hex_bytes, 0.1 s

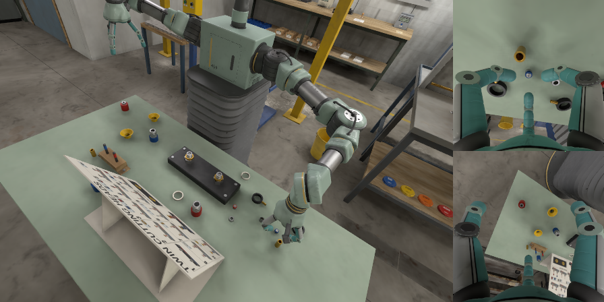R -389 374 941, 0 100 0, 80 0 -60, 142, tips 0 -82 147, 71 41 147, -71 41 147. L 264 653 309, 0 100 0, -99 0 -15, 45, tips 0 31 132, 27 -15 132, -26 -15 132. Base. Camera 685, 10 71 70, 99 -13 0

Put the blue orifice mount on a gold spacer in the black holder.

800800800800800800000800800800800800800800800800802807863800800800BBC8007ED8007E680E80181A80E801800800800
